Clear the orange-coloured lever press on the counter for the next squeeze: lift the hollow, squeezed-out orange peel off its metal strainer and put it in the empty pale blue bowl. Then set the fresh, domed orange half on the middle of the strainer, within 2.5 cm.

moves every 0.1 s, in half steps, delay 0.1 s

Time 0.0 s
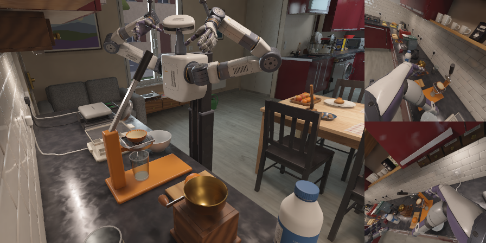C523 R459496524550538422414508449096t515488623i521606624m504606625r487607622l472604602e389511602 L511509473425556464456499590096t515512623i521394624m504394625r487393622l472396602e603531508

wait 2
Li501500500r500511501l500502501
Li502500500m501500500r500542494l502524507
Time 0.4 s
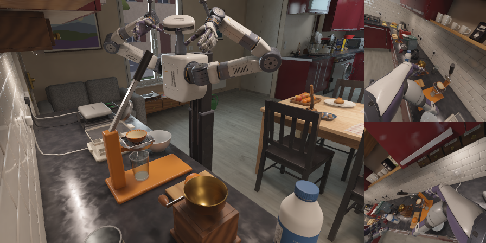C523 R459496524550538422414508449096t515488623i521606624m504606625r487607622l472604602e389511602 L511509473425556464456499590096t515512623i521394624m504394625r487394622l472396602e603531508

Li502500500m502500500r502563467l506554496
Lr503549448l507560468
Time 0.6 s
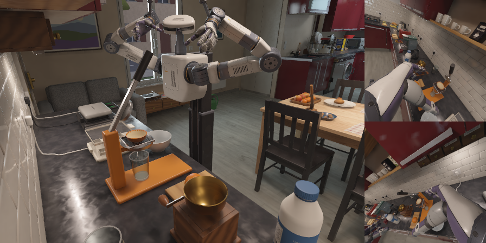C523 R459496524550538422414508449096t515488623i521606624m504606625r487607622l472604602e389511602 L511509473425556464456499590096t515512623i523395624m505394625r487425619l473413608e603531508

Lr502521458l505536455
Ll501510466
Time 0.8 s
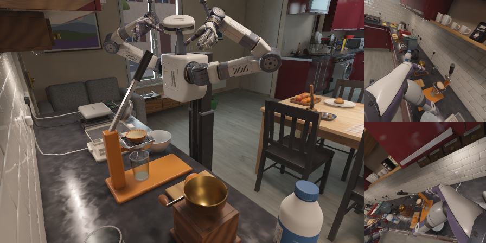C523 R459496524550538422414508449096t515488623i521606624m504606625r487607622l472604602e389511602 L511509473425556464456499590096t515512623i523395624m506394625r490460579l478460585e603531508

Ll500499485
Lr500500498
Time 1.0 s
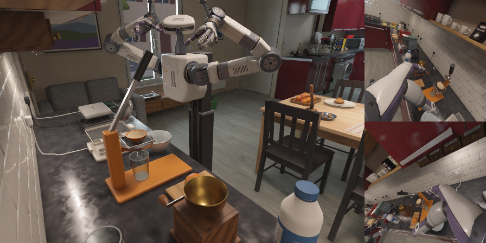C523 R459496524550538422414508449096t515488623i521606624m504606625r487607622l472604602e389511602 L511509473425556464456499590096t515512623i523394624m506394625r490461570l478462564e603531508

Lr500500498l500499497 B500496506
Lr500500498 B500487520
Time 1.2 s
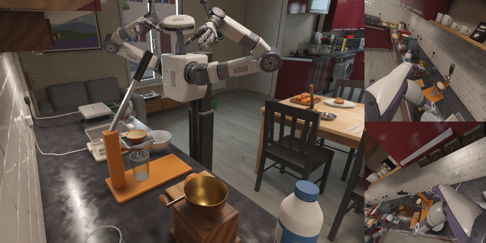C523 R459496524550538422414508449096t515488623i521606624m504606625r487607622l472604602e389511602 L511509473425556464456499590096t515512623i523394624m506394625r490461569l478461561e603531508

Lr500500498 B500474538
Ll501500500 B499464554
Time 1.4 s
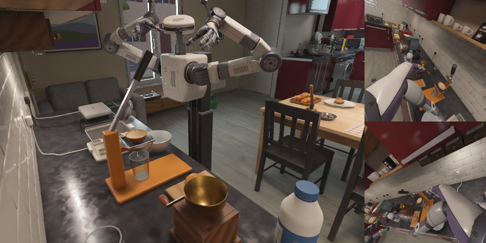C523 R460496524551539423415508448096t515488623i521606624m504606625r487607622l472604602e387511601 L513510474426556463454498589096t515512623i523394624m506394625r490461568l478461560e604531512

B498458562
Lr500499499 B496458563
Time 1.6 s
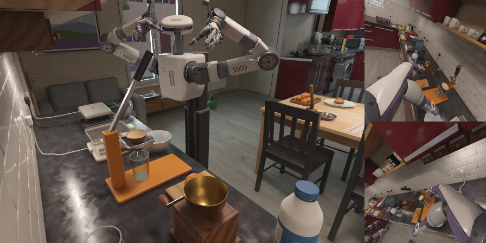C523 R461496527558538429421508440096t515488623i521606624m504606625r487607622l472604602e383511598 L519510483430556456446498584096t515512623i523394624m506394625r490461567l479461560e605531525

B495463555
B495473541
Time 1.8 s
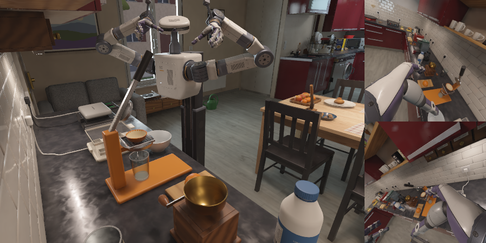C523 R462496533565538434426508433096t515488623i521606624m504606625r487607622l472604602e378511595 L523509494434556450439499579096t515512623i523394624m506394625r490460567l479461560e606531542

B497487521
hold
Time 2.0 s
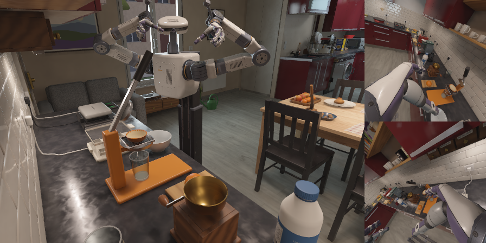C523 R463496535568538437429508430096t515488623i521606624m504606625r487607622l472604602e375511592 L526509499436556447435499576096t515512623i523394624m506394625r490460566l479461560e607531554

hold
hold
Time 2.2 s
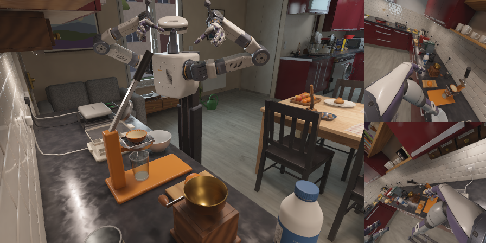C523 R464496535568538438430508429096t515488623i521606624m504606625r487607622l472604602e375511592 L527509500437556446434499575096t515512623i523394624m506394625r490460566l479461560e607531557

hold
hold
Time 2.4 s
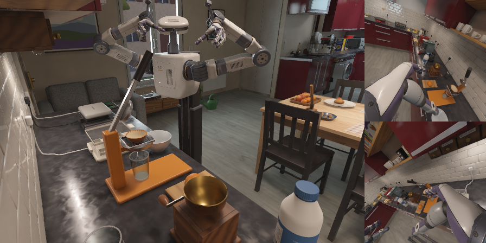C523 R464496534568538438430508429096t515488623i521606624m504606625r487607622l472604602e375511591 L527510498437556447434498576096t515512623i523394624m506394625r490460566l479461560e607531556

hold
hold
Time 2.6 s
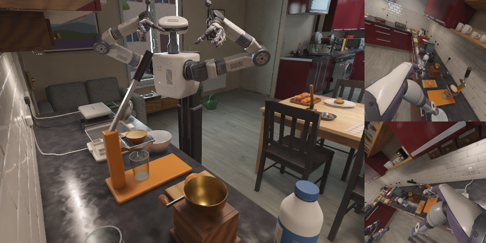C523 R464496534568538438430508429096t515488623i521606624m504606625r487607622l472604602e375511591 L527509499437556446434499576096t515512623i523394624m506394625r490460566l479461560e607531556

hold
hold
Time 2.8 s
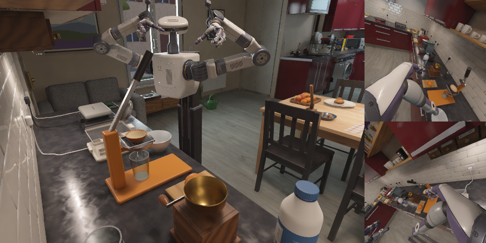C523 R464496535568538438430508429096t515488623i521606624m504606625r487607622l472604602e375511592 L527509499437556446434499576096t515512623i523394624m506394625r490460566l479461560e607531556

hold
hold
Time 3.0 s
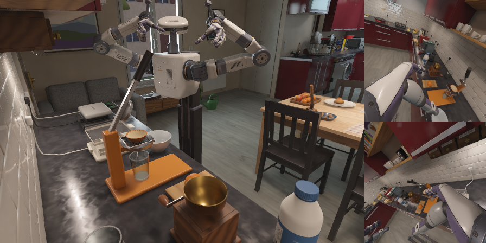C523 R464496534568538438430508429096t515488623i521606624m504606625r487607622l472604602e375511592 L527510499437556446434499575096t515512623i523394624m506394625r490460566l479461560e607531556

L491508482500502498500t500499500i500503501
L480520460503504494500t500492502i500507502m500504500r500500499l500500499
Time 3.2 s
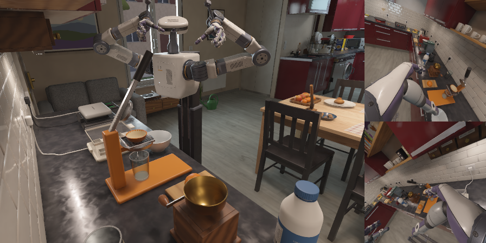C523 R464496534568538438430508429096t515488623i521606624m504606625r487607622l472604602e375511592 L527509499437556446434499575096t515512623i523395624m506394625r490460566l479461560e607531556

L464534433506504491500t500497501i500503501l500501500
L453544417506506487500l500501500
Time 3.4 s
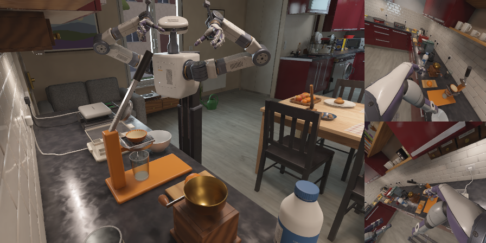C523 R464496535568538438430508429096t515488623i521606624m504606625r487607622l472604602e375511592 L525512495437558448436499577095t515508624i523399626m506396625r490460566l479461559e606530554

L446556408507506485500t500501500
L446562410507508485500
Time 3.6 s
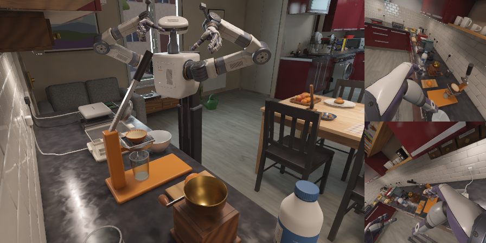C523 R464496534568538438430508429096t515488623i521606624m504606625r487607622l472604602e375511592 L520516486439562451437500578096t515509624i523398626m506398625r490460566l479462559e605527549

L446568412508508487500l500499500
L444572412508508487500
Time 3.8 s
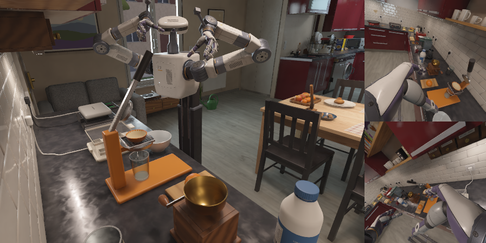C523 R464496534568538438430508429096t515488623i521606624m504606625r487607622l472604602e375511592 L515522478441566454439501579096t515509624i523398626m506398625r490460566l479462559e602524543

L444574412507508485500
L441574413507508485500r500500501
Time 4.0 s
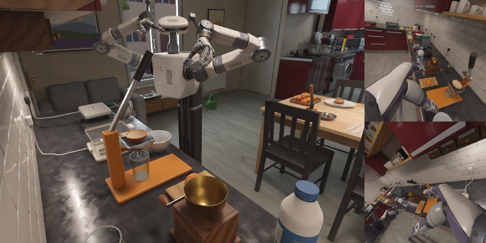C523 R464496534568538438430508429096t515488623i521606624m504606625r487607622l472604602e375511592 L510529470443570457441501581095t515508624i523398625m506398625r490460566l478461559e599522535

L443572416507508485500
L443572416507508485500
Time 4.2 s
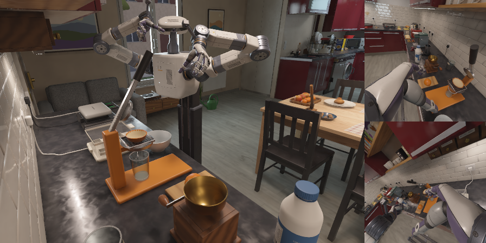C523 R464496534568538438430508429096t515488623i521606624m504606625r487607622l472604602e375511592 L506535464445573460443503582095t515508624i523398625m506398625r490460566l478461559e595519528

L443572414507508485500
L441574413506508487500
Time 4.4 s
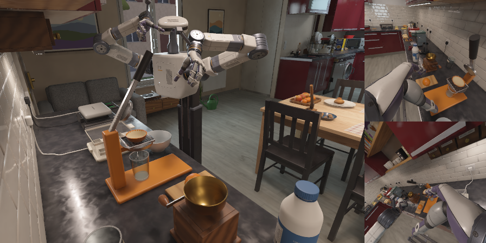C523 R464496534568538438430508429096t515488623i521606624m504606625r487607622l472604602e375511592 L499544454449578464446503584095t515508624i523398625m506398625r490460566l478461559e590517521

L441572413506508487500
L441572415506508487500
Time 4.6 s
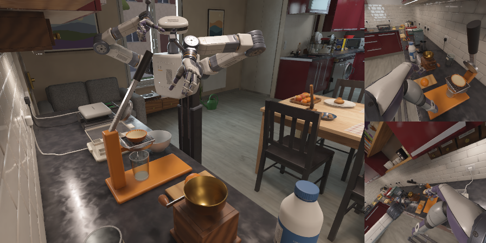C523 R464496534568538438430508429096t515488623i521606624m504606625r487607622l472604602e375511592 L494551446451581467448504586095t515508624i523398625m506398625r490460566l478461559e584513515

L440568421506508487500
L438564431506508487500
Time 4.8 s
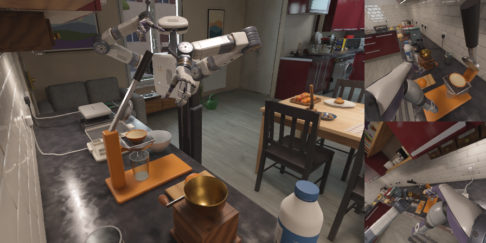C523 R464496534568538438430508429096t515488623i521606624m504606625r487607622l472604602e375511592 L489558438455584471451504587095t515508624i523398625m506398625r490460566l478461559e576509509

L444552446504506488500
L454540460503504492500
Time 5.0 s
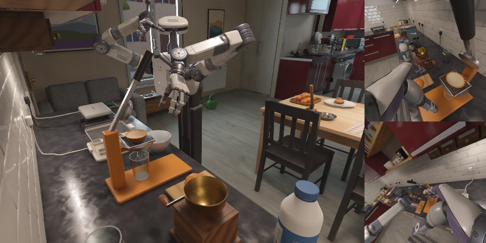C523 R464496534568538438430508429096t515488623i521606624m504606625r487607622l472604602e375511592 L483564432458587474453504588095t515508624i523398625m506398625r490460566l478461559e567506504

L471522477501502496500
hold
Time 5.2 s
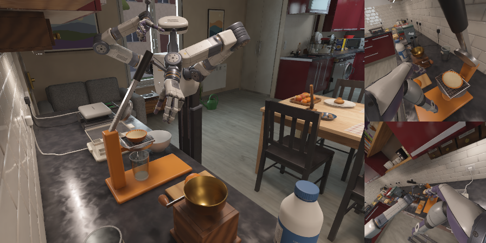C523 R464496534568538438430508429096t515488623i521606624m504606625r487607622l472604602e375511592 L479568429460588475454504589095t515508624i523398625m506398625r490460566l478461559e560505501

hold
hold
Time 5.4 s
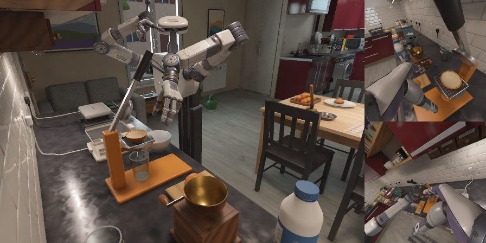C523 R464496534568538438430508429096t515488623i521606624m504606625r487607622l472604602e375511592 L478568428460588475454504589095t515508624i523398625m506398625r490460566l478461559e557505500

hold
L480506487
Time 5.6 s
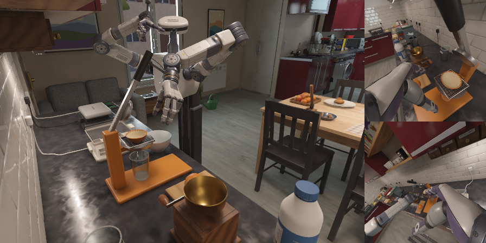C523 R464496534568538438430508429096t515488623i521606624m504606625r487607622l472604602e375511592 L479568428460588475454504589095t515508624i523398626m506398625r490460566l478461559e557504500

L458512471
L436520455
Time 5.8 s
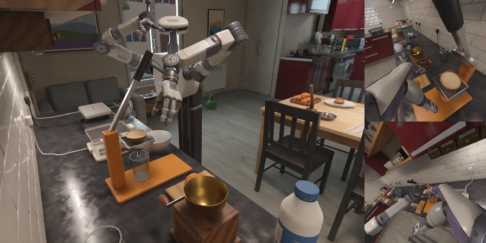C523 R464496534568538438430508429096t515488623i521606624m504606625r487607622l472604602e375511591 L477569427460588475455504589095t515508624i523398626m506398625r490460566l478461559e556504499

L428524448e421516461
L431530450e427526462
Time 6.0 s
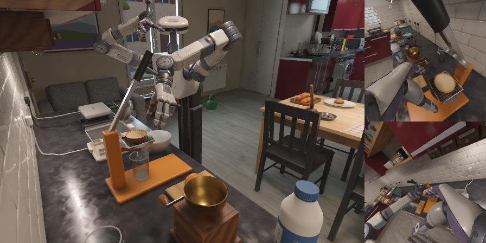C523 R464496534568538438430508429096t515488623i521606624m504606625r487607622l472604602e375511592 L472570424460588475454504589095t515508624i523398625m506398625r490460566l478461559e549504496

L442536460e441536462
L462536473e462538469
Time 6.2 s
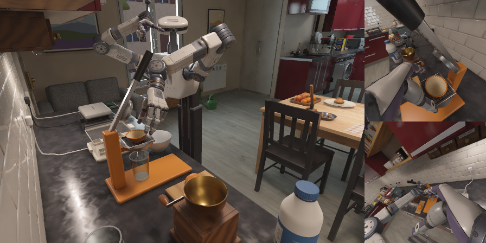C523 R464496534568538438430508429096t515488623i521606624m504606625r487607622l472604602e375511592 L464574418460588475455504589095t515508624i523398625m506398625r490460566l478461559e542506492

L476532484e477532478
L489520490
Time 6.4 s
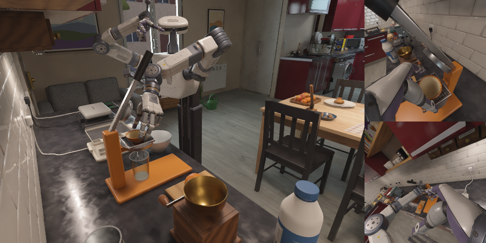C523 R464496534568538438430508429096t515488623i521606624m504606625r487607622l472604602e375511592 L460577416460588475455504589095t515508624i523398626m506398625r490460566l478461559e538510489

hold
L498500500
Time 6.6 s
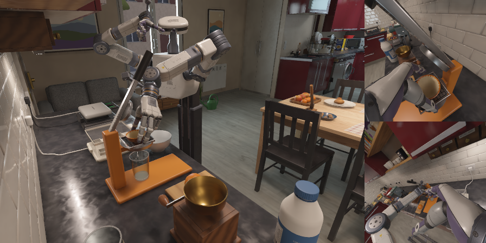C523 R464496534568538438430508429096t515488623i521606624m504606625r487607622l472604602e375511592 L460579415460588475454504589095t515508624i523398625m506398625r490460566l478461559e536512488

hold
hold
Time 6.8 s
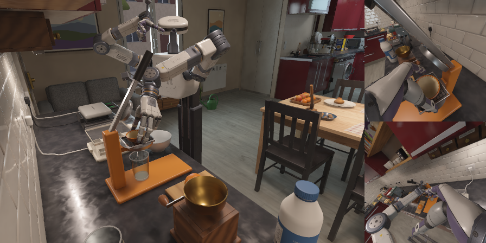C523 R464496534568538438430508429096t515488623i521606624m504606625r487607622l472604602e375511592 L459579415460588475454504589095t515508624i523398625m506398625r490460566l478461559e536512488

Lt500488500i500511500m500512500
hold
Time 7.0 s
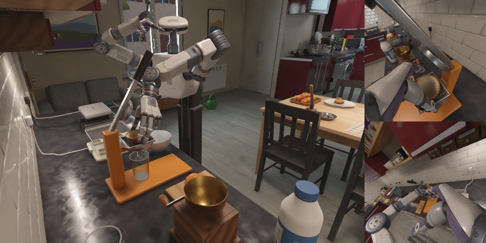C523 R464496534568538438430508429096t515488623i521606624m504606625r487607622l472604602e375511592 L459579415460588475454504589094t515508624i523399626m506398625r490460566l478461559e536512488

Lt500490499i501509499m500512500
Lt500490500i501509500m500511500
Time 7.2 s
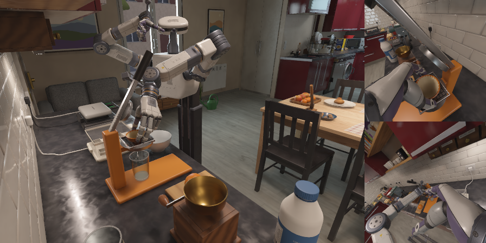C523 R464496534568538438430508429096t515488623i521606624m504606625r487607622l472604602e375511592 L459579415460588475454504589073t515497625i523409626m506409625r490460566l478461559e536512488

Lt500497500i500501500m500502500r500500499
Lt500492500i499503500m500503499r500500498l501500499
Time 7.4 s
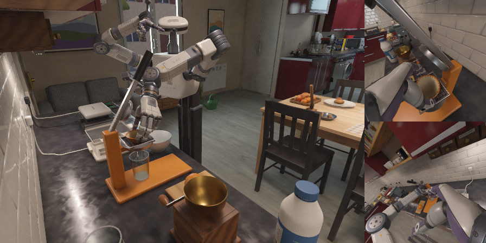C523 R464496534568538438430508429096t515488623i521606624m504606625r487607622l472604602e375511592 L459579415460588475454504589064t515493624i524413626m506414625r490460566l478461559e536512488

Lt500487500i499505500m500505499r500500497l501500497
Lt501487499i500507500m500507499r500500497
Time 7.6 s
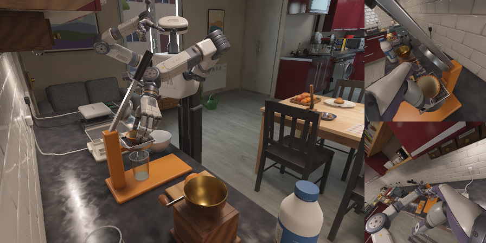C523 R464496534568538438430508429096t515488623i521606624m504606625r487607622l472604602e375511592 L459579415460588475454504589063t515492624i523413626m506414625r490460565l479461559e536512488

L504490503t501487499i500507500m500508499r500500497l501500497
L511474508i500508500r500500497
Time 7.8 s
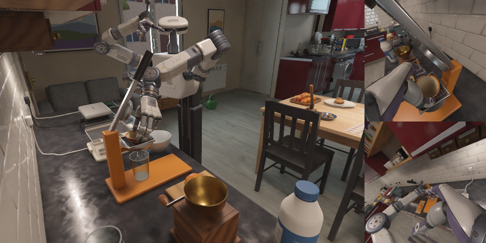C523 R464496534568538438430508429096t515488623i521606624m504606625r487607622l472604602e375511592 L459579415460588475454504589061t515490624i524413626m506415625r490460563l479461557e536512488

L529464521500502498500r500500497l500500498
L554468539501504496500r500500497l500500498
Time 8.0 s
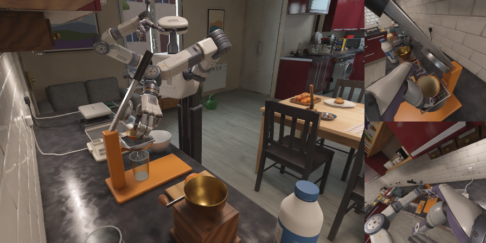C523 R464496534568538438430508429096t515488623i521606624m504606625r487607622l472604602e375511592 L460576416460588475454504589060t515490624i524414626m506415625r490460561l479460555e537511489

L574482557501506494500
L582494570501508492500r500499497l500499498
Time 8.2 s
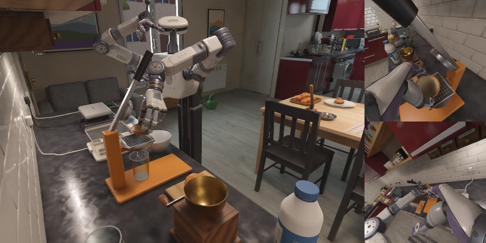C523 R464496534568538438430508429096t515488623i521606624m504606625r487607622l472604602e375511592 L466573420461589476456505590060t515490624i524414626m506416625r490460560l479460554e543510491

L567506584502508490500
L541516596502508488500
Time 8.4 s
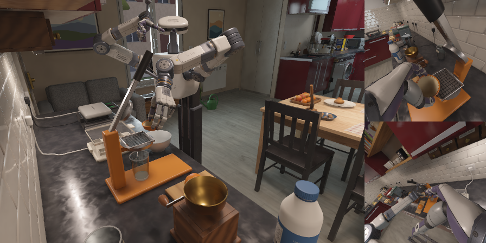C523 R464496534568538438430508429096t515488623i521606624m504606625r487607622l472604602e375511592 L474573427462590477458506591060t515490624i524414626m506416625r490460558l479460553e552510494

L509524605502508488500r500499499l500499499
L484528609502508488500
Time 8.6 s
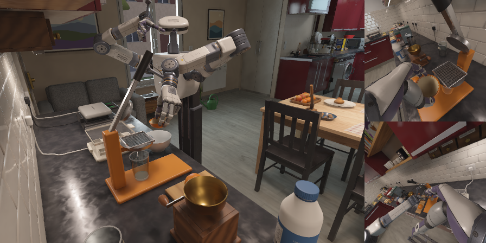C523 R464496534568538438430508429096t515488623i521606624m504606625r487607622l472604602e375511591 L477575436465591478461507592060t515490624i524414626m506416625r490459557l479459552e559511496

L470530609502508488500
L464530608502508490500r499499499l500499499
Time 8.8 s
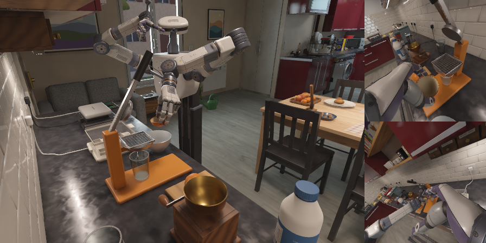C523 R464496534568538438430508429096t515488623i521606624m504606625r487607622l472604602e375511592 L477577443467592479463508592060t515490624i524414626m506416625r490459557l478459552e560510497

L464536606502510490500
L467546600504510490500
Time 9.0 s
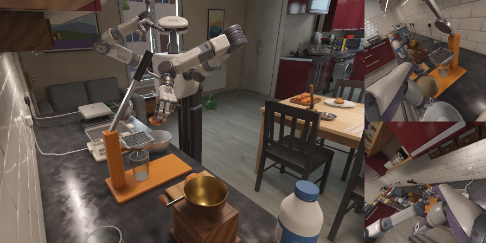C523 R464496534568538438430508429096t515488623i521606624m504606625r487607622l472604602e375511592 L473580456470593480466509594060t515490624i524414626m506416625r490458556l478458551e556507497

L472560587504508488500e438506471
L478572561504508490500e442532460
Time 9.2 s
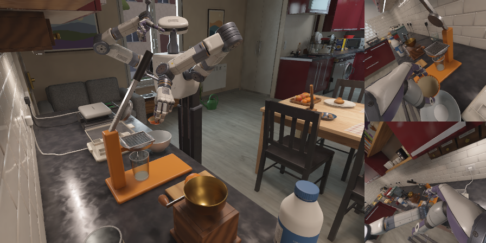C523 R464496534568538438430508429096t515488623i521606624m504606625r487607622l472604602e375511592 L470585466473594481469510595060t515490624i524414626m506416625r490458556l478458551e550505496

L486576536501506492500e457550456
L493570517501506494500e467548464
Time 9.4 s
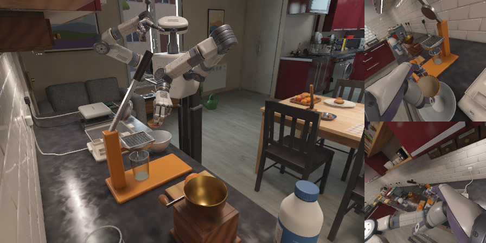C523 R464496535568538438430508429096t515488623i521606624m504606625r487607622l472604602e375511592 L468592471475595483472510595060t515490624i524414626m506416625r490458556l478458551e545507493

L499550508501504496500e480536476
L500524502
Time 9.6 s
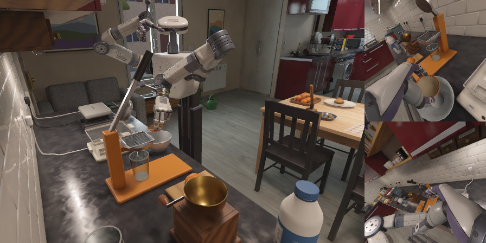C523 R464496534568538438430508429096t515488623i521606624m504606625r487607622l472604602e375511592 L467598473477596483474511596060t515490624i524414626m506416625r490458556l478458551e541512489

hold
hold
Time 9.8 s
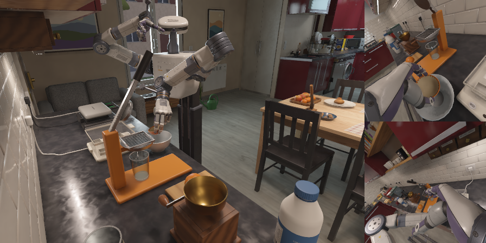C523 R464496534568538438430508429096t515488623i521606624m504606625r487607622l472604602e375511591 L467600473477596483474511596060t515490624i524414626m506416625r490458556l478458551e540514488

L500500500
L500504500
